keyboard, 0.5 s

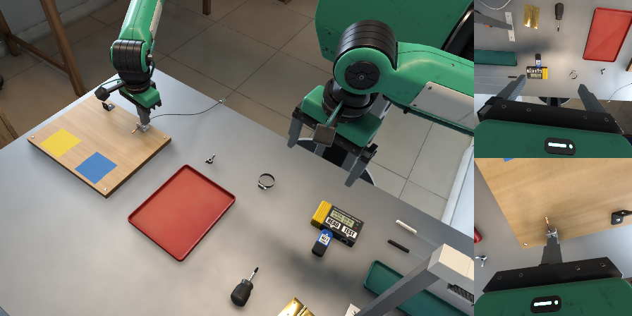R -204 704 680, 2 100 2, -77 0 63, 0. L 181 459 371, 0 100 0, -75 0 66, 110. Base. Camera 750, 6 78 62, 100 -7 0

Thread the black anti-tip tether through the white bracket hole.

R> s1 k1
